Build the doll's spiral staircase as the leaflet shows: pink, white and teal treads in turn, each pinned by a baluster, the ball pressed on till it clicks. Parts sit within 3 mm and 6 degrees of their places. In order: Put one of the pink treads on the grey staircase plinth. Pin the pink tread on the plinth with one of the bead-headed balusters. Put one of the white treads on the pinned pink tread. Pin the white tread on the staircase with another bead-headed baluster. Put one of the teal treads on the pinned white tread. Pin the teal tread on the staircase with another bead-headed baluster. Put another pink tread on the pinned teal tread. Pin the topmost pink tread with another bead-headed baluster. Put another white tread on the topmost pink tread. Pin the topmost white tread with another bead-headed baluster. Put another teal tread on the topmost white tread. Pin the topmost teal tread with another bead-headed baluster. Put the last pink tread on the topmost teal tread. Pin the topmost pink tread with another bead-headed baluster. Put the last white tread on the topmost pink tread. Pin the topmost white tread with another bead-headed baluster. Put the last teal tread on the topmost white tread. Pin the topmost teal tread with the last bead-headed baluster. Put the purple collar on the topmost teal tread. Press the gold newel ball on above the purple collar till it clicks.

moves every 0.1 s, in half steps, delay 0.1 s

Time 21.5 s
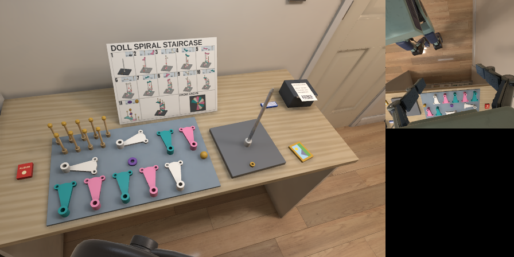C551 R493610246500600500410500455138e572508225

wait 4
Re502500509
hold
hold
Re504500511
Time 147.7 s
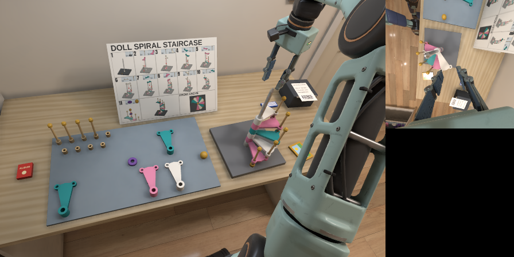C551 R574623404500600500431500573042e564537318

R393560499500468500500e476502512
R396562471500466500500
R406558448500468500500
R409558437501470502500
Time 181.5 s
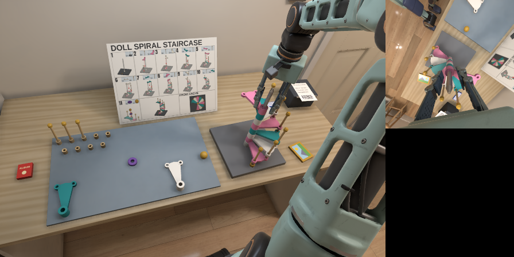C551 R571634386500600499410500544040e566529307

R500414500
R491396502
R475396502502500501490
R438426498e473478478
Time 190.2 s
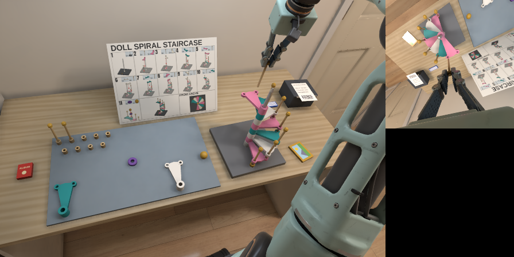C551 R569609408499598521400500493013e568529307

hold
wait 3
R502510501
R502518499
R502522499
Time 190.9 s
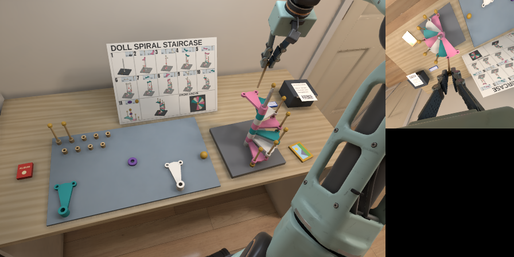C551 R569611408499598521400500494013e568530308

R502522501
R500522500
R500520500
R500522500
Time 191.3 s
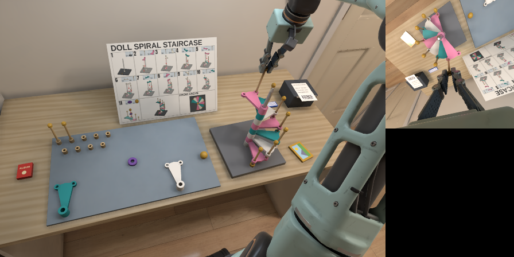C551 R569616408499598521400500494013e569530308

R498524499
R498522499
R500520500
R500516500
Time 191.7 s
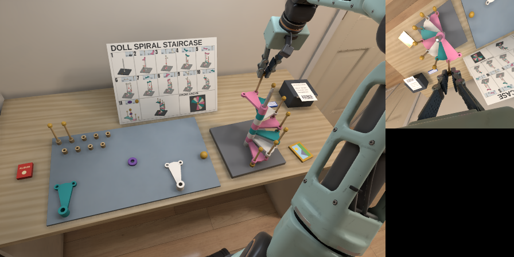C551 R569620408499598521400500494013e569531309

R500512500
hold
hold
hold
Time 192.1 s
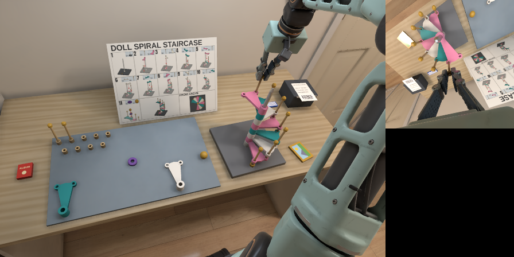C551 R569623408499598521400500494013e569532310

hold
hold
R500500500500500500515
hold
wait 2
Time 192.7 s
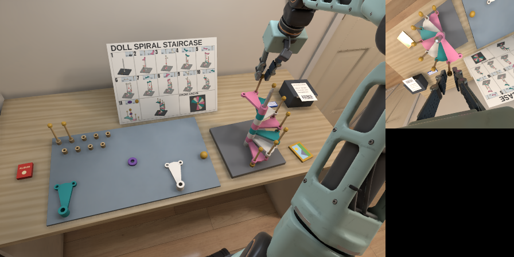C551 R569623408499598521400500494026e570532310

R500494500
R500482500
R493466494498500499514
R484452483496500499500
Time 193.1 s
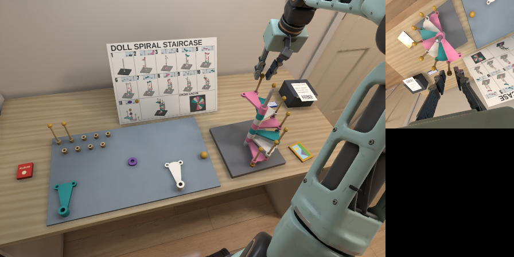C551 R569621408499598521400500494028e569531309

R463458461492500500500
R441478435484500500500e477472475
R428502421482500499500e474472474
R423522416482502499500e470474473
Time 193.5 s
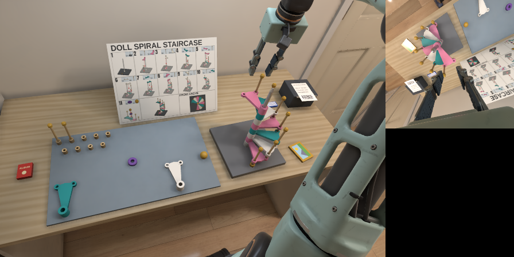C551 R561613400499599514400500494042e565526305

R421536413484502500500e469476475
R426548419488500499500e473480478
R428554421492500500500
R428556419494502500500
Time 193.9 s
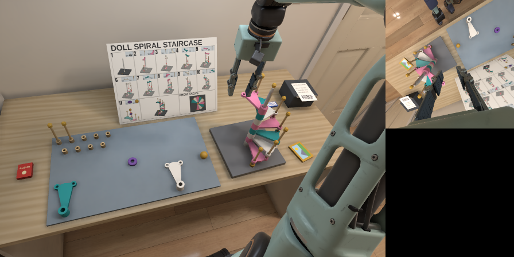C551 R544621381500600503400500494042e558520298

R431558418496502501500
R433562418
R432568422498502501500
R435572425
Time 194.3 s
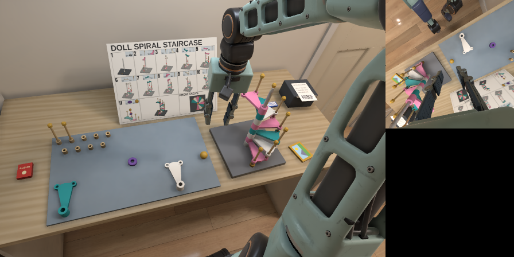C551 R529634364500600501400501496042e551516294

R442580431e486508521
R445586434e486516538
R451592442
R457596450499502502500
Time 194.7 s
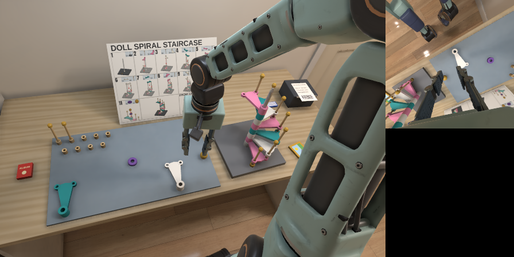C551 R515652348501600500400501497042e546518298

R470590465
R485574479
R494552490
R499530498
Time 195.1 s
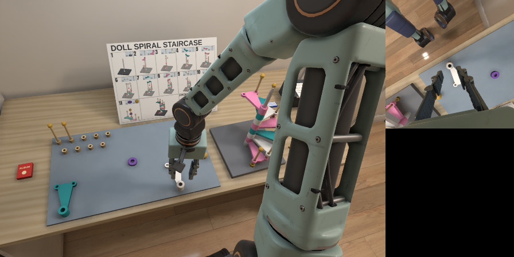C551 R508671341500600500400500497042e538525311

R500512500500500500500
hold
hold
hold
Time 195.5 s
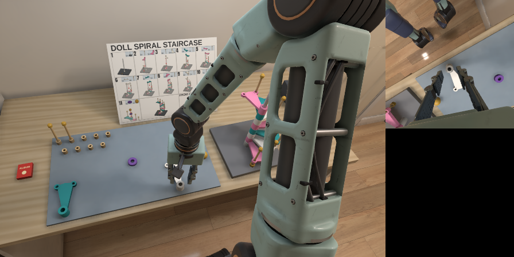C551 R508676340500600500400500497042e536527314

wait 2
R499510502
R499520502
R499530502
R500536500
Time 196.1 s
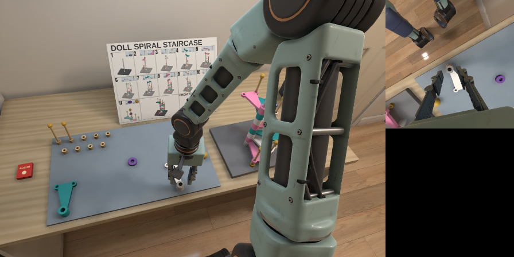C551 R508678341500600500400500497042e535528316

R500528500
R500514500
hold
R501502498
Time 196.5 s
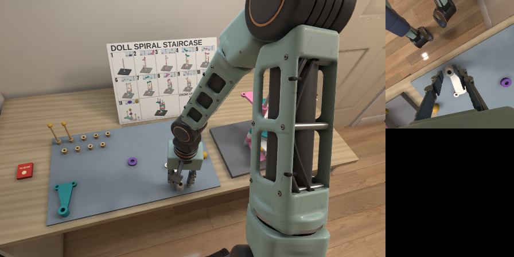C551 R508684341500600500400500497042e531532320

Re506502502
R500500500500500500479
hold
hold
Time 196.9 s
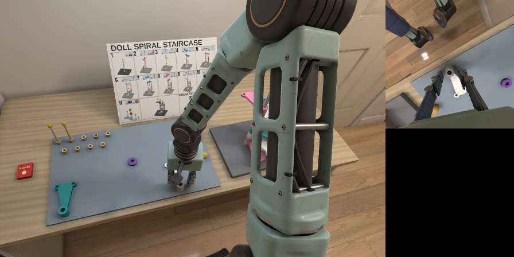C551 R508684341500600500400500497042e532532320

hold
hold
hold
R500500500500500500495
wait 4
R500488500
R502470501
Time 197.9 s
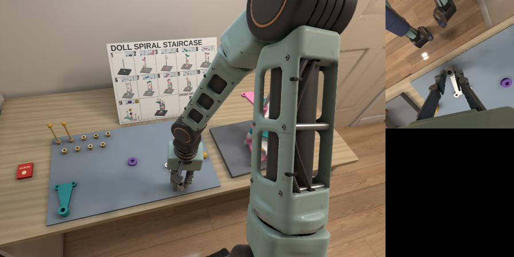C551 R508684341500600500400500497025e532532320

R505444503
R510422509500498500500
R523402523500492500500
R538396535500488500500
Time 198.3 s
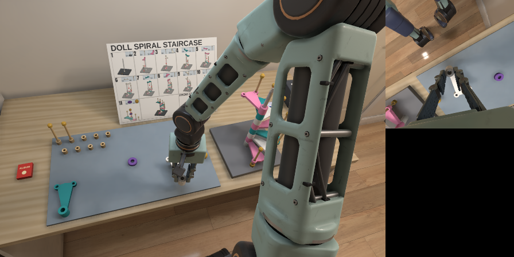C551 R509672342500600501400500497025e539525312

R556404548498486501500
R566414555498482499500
R573418562500480500500
R573420560500480500500
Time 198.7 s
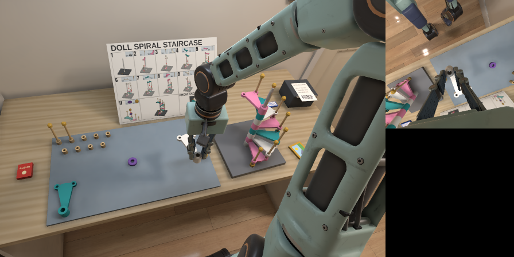C551 R519653349500600500401500488025e550518297

R573422560500480500500e532498480
R574420563501478498500e532502488
R576420563501478498500
R576420563500480500500
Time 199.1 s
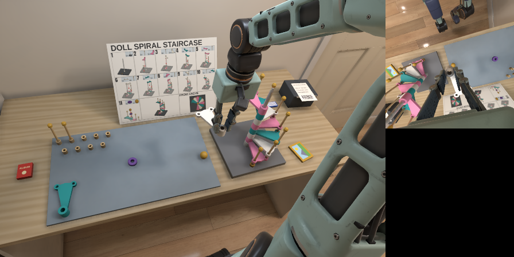C551 R537633363500600500405500470025e557517292

R574420563500480500500
R573422560501480498500
R572426558501480498500
R570430556501480498500
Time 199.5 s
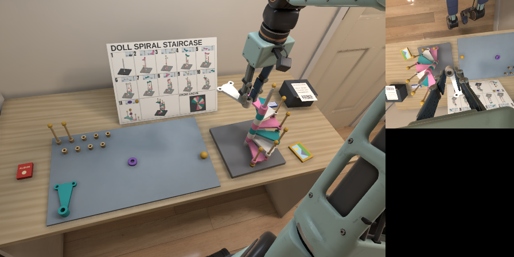C551 R553615376500600500410499456025e563519294

R560448549501484498500e528526528
R542466536501488498500
R527486522
R513500512500496500500
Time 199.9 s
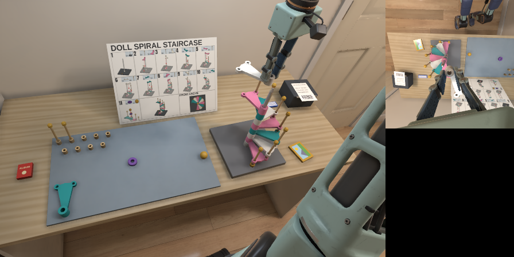C551 R565603386500600499416500445025e568524300

hold
R501500502502500501500
hold
hold
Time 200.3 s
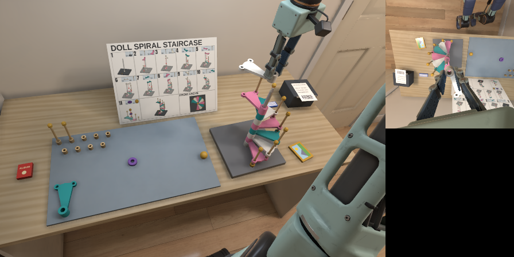C551 R567603388500600500417500444025e569526301

hold
R509508496
R516516494
R516524494
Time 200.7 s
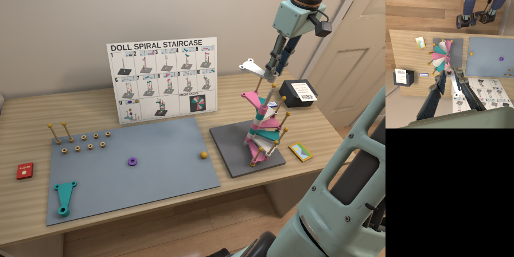C551 R568603387500600500417500444025e570525300

R511528497
R507528498
R504530499
R502532501
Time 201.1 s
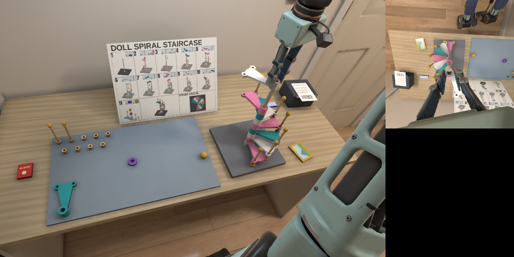C551 R570609387500600500417500444025e571526300

R500538500500502500500
R500548500
R499558502e513514512
R499556502e515516512
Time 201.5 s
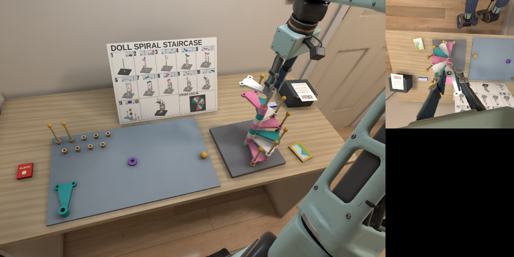C551 R570618386500600500417500445025e572527302

R499546502
R500530500
R500518500
R500508500
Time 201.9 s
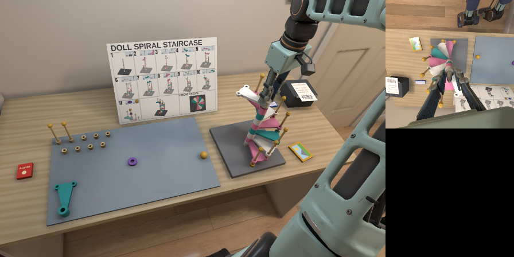C551 R571628387500600500417500445025e575530304

hold
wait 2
R502500501
hold
R500500500500500500515
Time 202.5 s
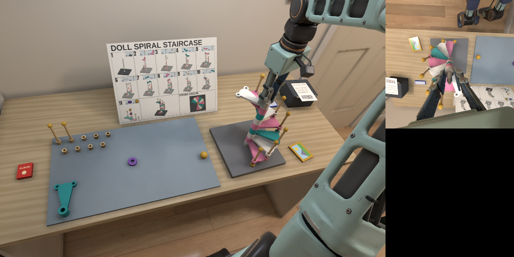C551 R571629386500600500417500445025e575530304

hold
R500500500
hold
R500498500
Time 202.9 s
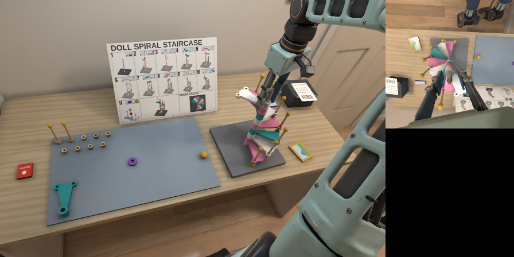C551 R571629386500600500417500445040e575530304

R500488500
R499474502
R499448502
R496424501500498500490
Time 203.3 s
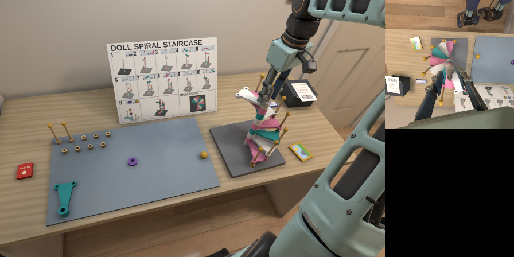C551 R571625387500600500417500445040e574530303

R480412499
R455422497500496500500
R422452496502492501500e473482491
R398486496501490502500
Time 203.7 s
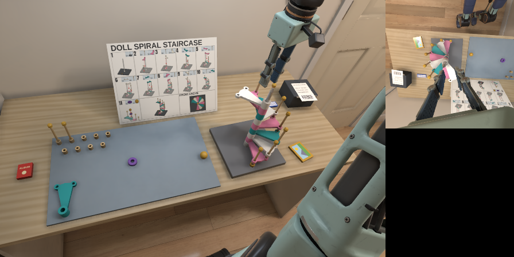C551 R566609386500600501418500443030e569525300

R388514495501488502500
R384528494503488503500
R384534492503488505500
R384536492503488505500e478504519
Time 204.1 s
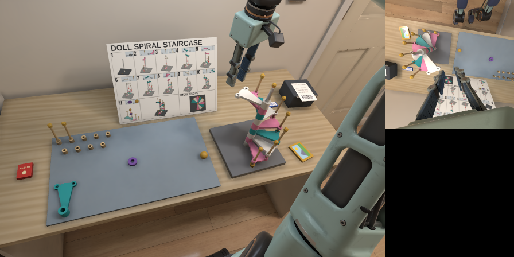C551 R538611385498600503424500435030e562522300

R386538493503488505500e477508523
R384536492503488505500e472510528
R386534493503488503500e469512531
R386536493503488503500e466514535
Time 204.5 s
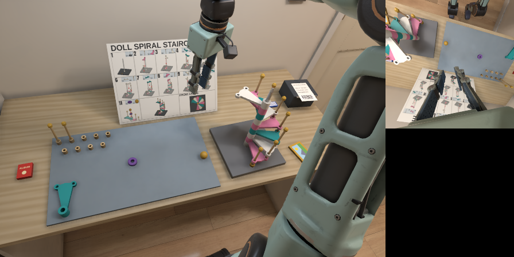C551 R516618384495600504429500429030e556524306

R386536495505488505500e464518536
R386536495503488505500e459522539
R386536493503488505500e454526540
R386536493503488505500e451528539
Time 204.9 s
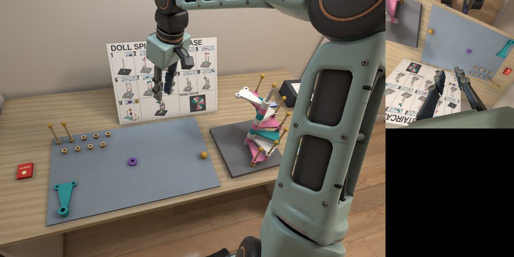C551 R487627383492600506437500422030e547528315

R386536493505488505500e447532538
R386536495505488505500
R386536495503488505500
R384536492503488505500
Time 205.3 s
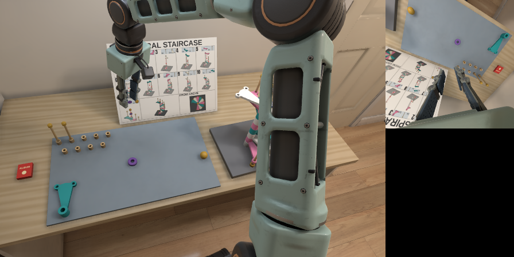C551 R462635382489599507444500417030e535536323

R386536493503488505500
R386534493503488505500
R386536495505490505500e426554522
R386538495505490505500
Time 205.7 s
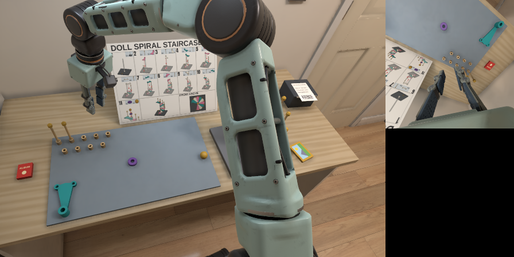C551 R436643381486599507452500412030e518546330

R391538496503488505500
R404538496503490505500
R431536496503494505500
R457532499503496505500
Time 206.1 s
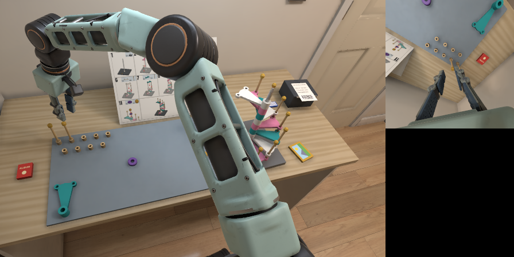C551 R413652379483598507459500409030e501560332

R481522503
R495514503
R502506501
R502502501
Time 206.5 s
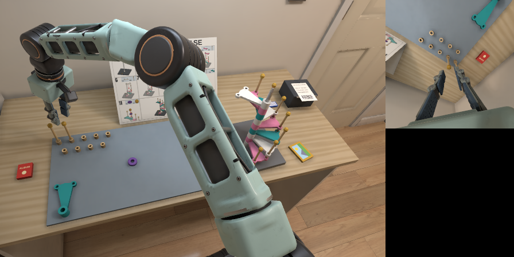C551 R409656379481598508460500408030e496565332

hold
R499500502500498500500
R500500500
R500500500500500500500
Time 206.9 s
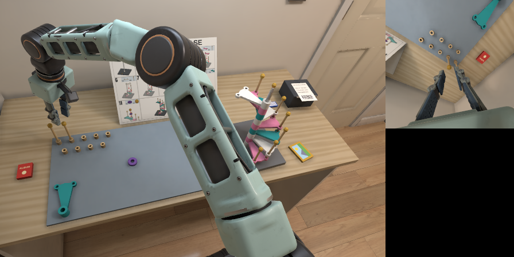C551 R410656380481598508461500408030e496565332

hold
hold
R500510500
R500522500
R501532498
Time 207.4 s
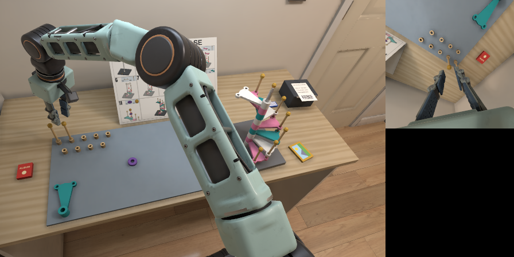C551 R410657380481598508461500408030e496565332

R501536498
R500528500
R500516500
R498506499
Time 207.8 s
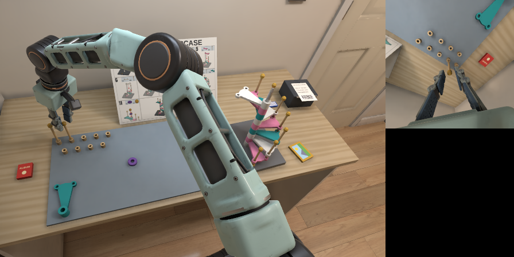C551 R410664380481598508461500408030e495568333

hold
hold
R500500500500500500479
hold
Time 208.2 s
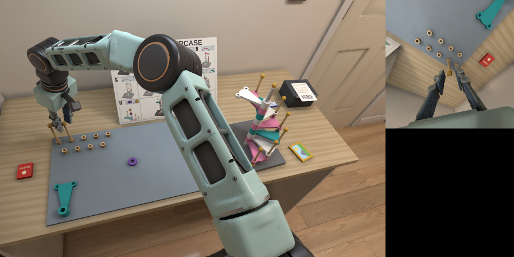C551 R409665380481598508461500408030e495569333

hold
hold
hold
hold
